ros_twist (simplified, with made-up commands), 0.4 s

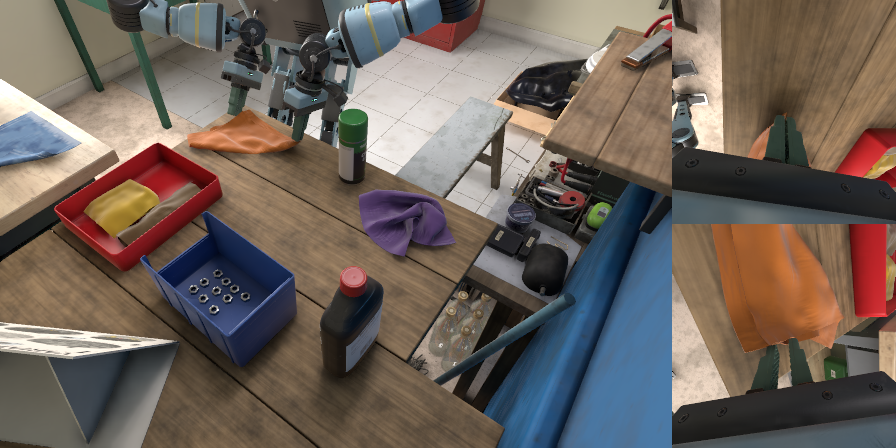R 404 -14 28, 63 -5 -78, 75 -21 62, 15. L 468 208 54, 26 -18 -95, 92 -25 30, 2. Base. Camera 1273 636 750, -61 -25 -75, -37 93 -1

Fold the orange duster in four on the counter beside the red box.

right_twist: {linear: {x: -0.009, y: 0.001, z: 0.014}, angular: {x: 0.00, y: 0.00, z: 0.00}}
right_gripper: {position: 0.015}
left_twist: {linear: {x: 0.000, y: 0.000, z: 0.000}, angular: {x: 0.00, y: 0.00, z: 0.00}}
left_gripper: {position: 0.001}
cmd_vel: {linear: {x: 0.000, y: 0.000}, angular: {z: 0.000}}
